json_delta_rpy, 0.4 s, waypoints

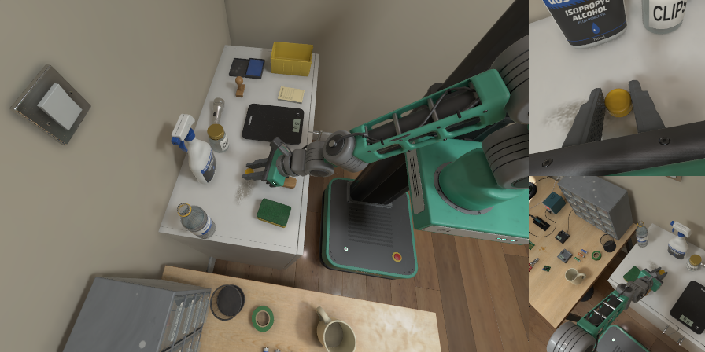R 70 -620 40, -8 -76 -64, -99 11 0, 30. Camera 391 -507 706, -42 -8 -90, -16 99 -2

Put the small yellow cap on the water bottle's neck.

{"arm": {"position": {"x": 6.9, "y": -4.3, "z": 108.5}, "rotation": {"roll": -0.1, "pitch": 0.5, "yaw": 4.7}, "grip": 0.00}}
